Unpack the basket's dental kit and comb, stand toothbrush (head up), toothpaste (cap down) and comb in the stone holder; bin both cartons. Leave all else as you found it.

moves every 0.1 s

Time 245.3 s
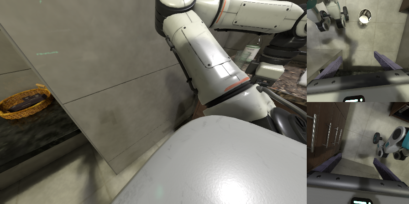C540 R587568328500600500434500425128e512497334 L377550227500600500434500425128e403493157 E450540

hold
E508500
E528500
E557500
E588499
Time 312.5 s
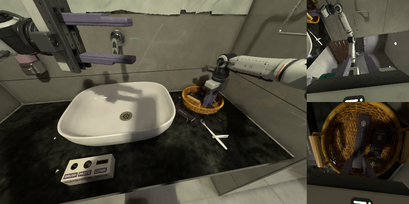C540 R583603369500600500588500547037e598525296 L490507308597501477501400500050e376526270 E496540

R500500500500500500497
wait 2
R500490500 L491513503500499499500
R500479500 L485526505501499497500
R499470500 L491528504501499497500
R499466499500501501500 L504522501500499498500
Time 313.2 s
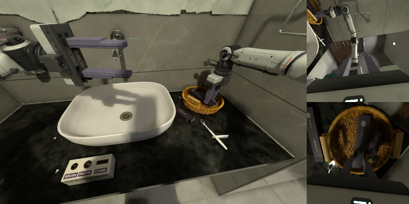C540 R583593369500600500588500547037e598521296 L487517310598497479497400500050e374531267 E496540

R496465497500503502500 L516513498
R490466492498507504500 L522504496
R478468484496515508500 L516500497501500500500
R467469477495522511500
R459470470492526513500
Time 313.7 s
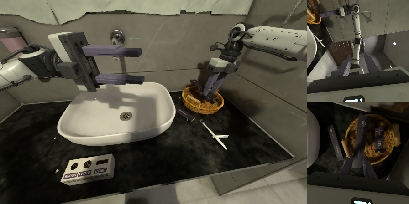C540 R571575361486599496597515521037e601514292 L493519309598497479497400499050e375533270 E496540

R454470467490529515500e514489486
R453471467488530516500e514490486
R452470466485529515500
R452470466483529515500
R452470467482528515500
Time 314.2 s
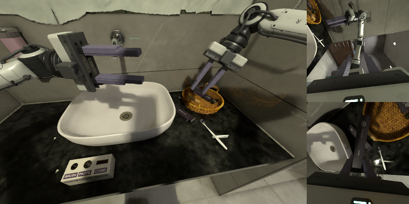C540 R544558342455588489584538461037e608509284 L493519309598497479497400499050e375533270 E496540

R453469466480527514500
R453469466478526513500e509495489
R453469467476524513500e507495490
R453468467475523513500e506496491
R454468467474521513500e506497492
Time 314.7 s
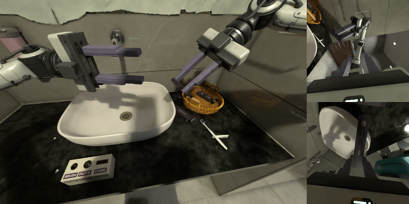C540 R518541324428568483545526415037e613507278 L493519309598497479497400499050e375533270 E496540

R456469469473519512500
R462473474476516510500
R470479479481512508500
R483488488489507505500
hold
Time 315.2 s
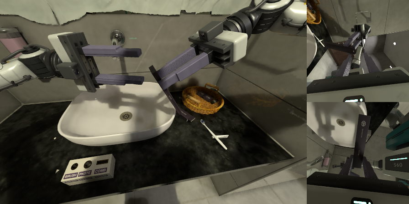C540 R503530313416551481522500402037e614506275 L493519309598497479497400499050e375533270 E496540

hold
hold
hold
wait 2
L507496503
L513493505500500499500
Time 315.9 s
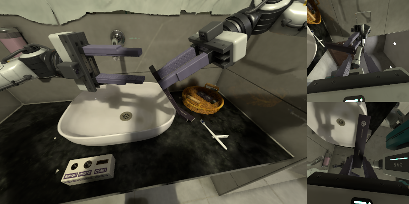C540 R503530313416550481522500402037e614506275 L494518309598497479497400499050e376533271 E496540

L512493503
L506495502
L502496501
L501496500
L501494500
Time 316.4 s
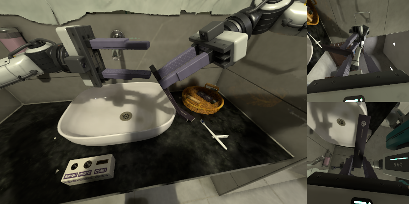C540 R503530314416550481522500402037e614506275 L498516310598496479496400499050e378532274 E496540

L501493500
L501492500
L502492500
L503491500
L504493500
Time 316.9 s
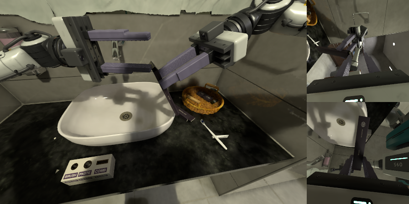C540 R503530313416550481522500402037e614506275 L498512310598496479496400499050e379530274 E496540

L504495501
L503496501
L497496500
L488497497e493497491
R500499500 L475503494e486502482
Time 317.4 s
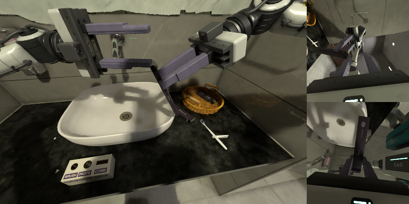C540 R503530313416550481522500402037e614506275 L497509310598496479496400499050e378529273 E496540

L468510492e483506477
L478509494
hold
L500500500
hold
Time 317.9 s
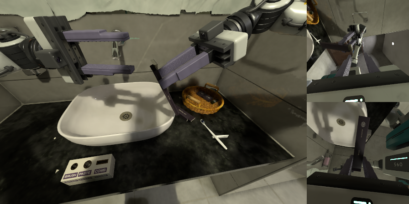C540 R503530313416550481522500402037e614506275 L488512308598496479496400499050e373530267 E496540

R500501499501499500500 L500500500
R504505496508495500500
R508509492517490500500
R511512488525485500500
R513515486529481499500
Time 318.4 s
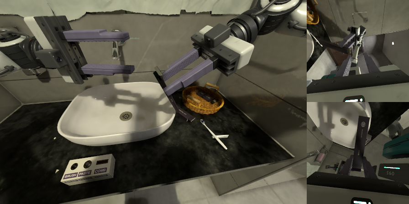C540 R506533310419555482536523410037e617508274 L488512308598496479496400499050e374530267 E496540

R514517485530479499500
R514517485530478499500e509505491
R514517485529477498500
R514516485528477498500
R514516486528476498500
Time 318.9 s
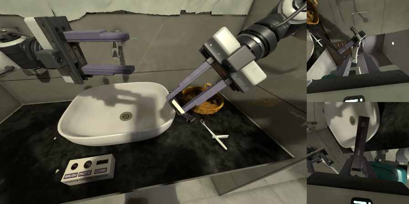C540 R513543302428568484567561457037e622512269 L488512308598496479496400499050e374530267 E496540

R514516486527474498500
R514517486526474497500
R513518487526473497500
R511519489525472497500
R508521493523472497500e501502499
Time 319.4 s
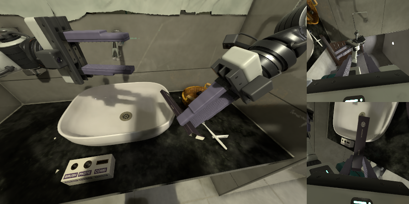C540 R520553294440579488574561528037e625516266 L488512308598496479496400499050e374530267 E496540

R505523496522471497500
R503525498522470496500
R503526500521469496500
R503525500520469496500
R503525500519469495500
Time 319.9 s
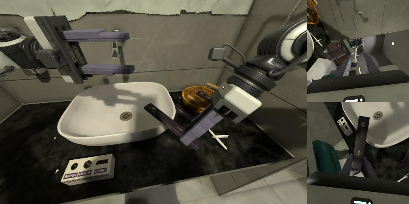C540 R523566293452587491543532584037e623518270 L488512308598496479496400499050e374530267 E496540

R503526500519468495500e494502510
R502527500517469495500e495500509
R502529500514472496500
R502533500510478497500
R502537500507486500500
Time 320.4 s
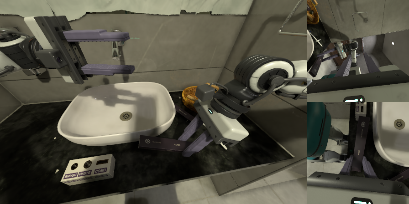C540 R524583293464593494493503600037e620521275 L488512308598496479496400499050e374530267 E496540

R503534500503493507500
R505527500499498514500
R508515501497500522500
R509504501496501528500
R510499502496501527500
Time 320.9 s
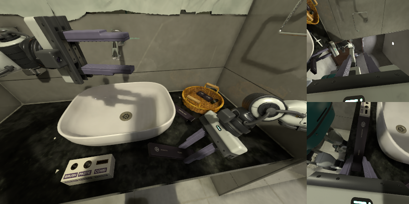C540 R527594293437577491487500599037e631535257 L488512308598496479496400499050e374530267 E496540

R509498502497500523500
R505498502498500515500
R502498501500500507500
R496497500501500501500
R491496499500500496500
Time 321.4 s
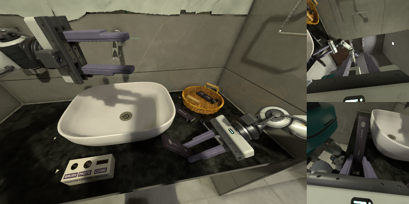C540 R529593294420559490488500599037e634538248 L488512308598496479496400499050e374530267 E496540

R485493497501499493500
R480491496502499491500
R478490497501500490500e490489529 Le500501500
R477490497501500490500e485485534
R476491497502500490500
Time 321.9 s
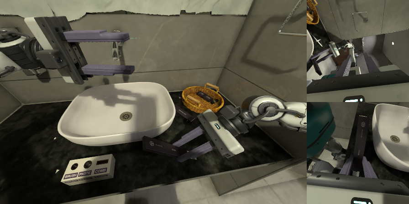C540 R518589293431572491487500599037e630533262 L488512308598496479496400499050e374531267 E496540

R476493495502500490500
R475495496501501491500
R475497496501501491500
R475498496501500491500
R474499496501500492500
